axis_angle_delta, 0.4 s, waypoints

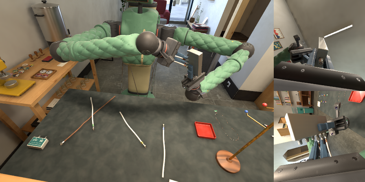R 649 283 1130, -36 83 -42, 31 -32 -90, 7. L 683 324 1120, 18 -32 93, -59 72 36, 22. Camera 1231 133 1407, -75 -8 -65, -14 99 3

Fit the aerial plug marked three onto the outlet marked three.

right position: 0.3 0.2 0.0; rotation: 0.81 0.59 0.01 4.2; gripper: 0.0
left position: 0.0 0.0 0.1; rotation: -0.34 -0.18 -0.92 0.1; gripper: 0.0
